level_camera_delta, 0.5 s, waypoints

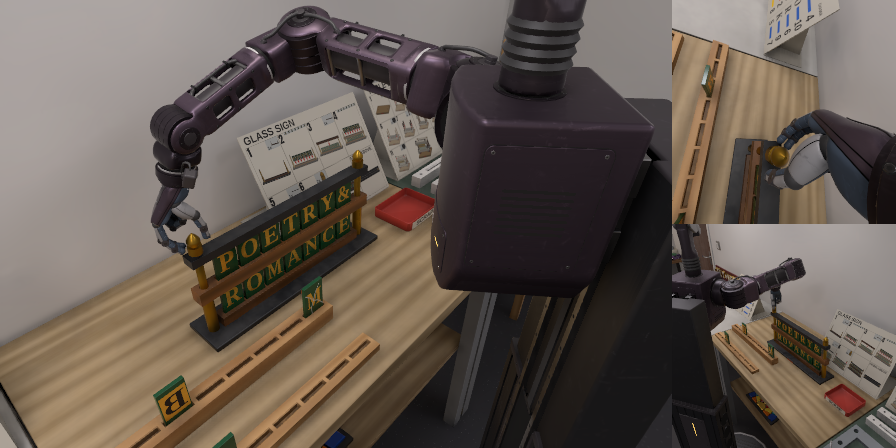R -259 489 647, 40 91 9, -89 41 -19, 36, tips 12 15 105, 20 64 106, 5 64 105, -8 34 55, -18 33 50. Base. Camera 729, -1 58 82, 100 1 0

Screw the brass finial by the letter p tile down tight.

R501500500500368500499t500500500i501501500m500500500r500500499l500500500 B500500500
